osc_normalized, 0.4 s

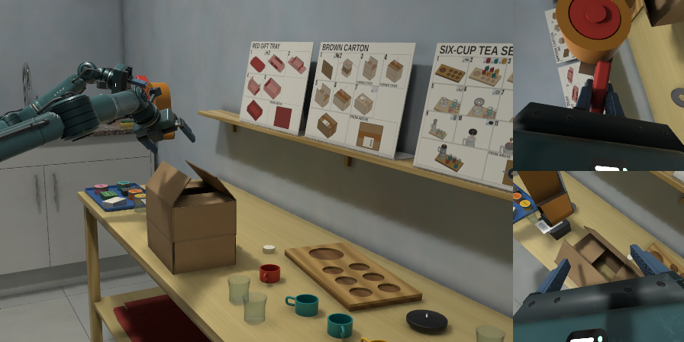R 626 124 335, 59 49 -64, 78 -53 33, 110. L 618 405 459, 86 -43 -27, -6 43 -90, 22. Base. Camera 264 -1509 616, 35 91 -21, 94 -35 1

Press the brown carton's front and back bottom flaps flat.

[0.147, 0.123, -0.301, -0.013, 0.019, -0.020, -0.95, 0.000, 0.000, 0.000, 0.000, 0.000, 0.000, 1.00, 0.000, 0.000, 0.000]
